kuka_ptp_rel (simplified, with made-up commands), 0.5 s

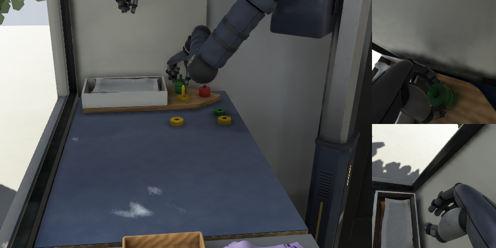R joints 93 -17 -84 49 57 -77 61, 623 195 1293, 0 0 -100, 99 13 0, 20, tips 15 29 124, 21 64 125, 4 65 125, -13 65 121, -28 66 109. L joints 31 17 -59 98 4 -80 59, 513 28 1006, -1 0 -100, -100 1 1, 41, tips 15 -17 125, 24 -72 126, 6 -73 125, -9 -41 65, -22 -40 59. Torso joints 936. Base. Camera -416 1414 1544, 50 -77 -40, -84 -55 1

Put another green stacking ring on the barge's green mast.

R: GRIP(19.9)
L: GRIP(49.7)
L: SET_thumb({thumb_x -0.4, thumb_y 6.9, thumb_z 0.2})
L: SET_index({index_x 0.3, index_y -7.3, index_z 0.6})
L: SET_middle({middle_x 0.0, middle_y -5.6, middle_z 0.1})
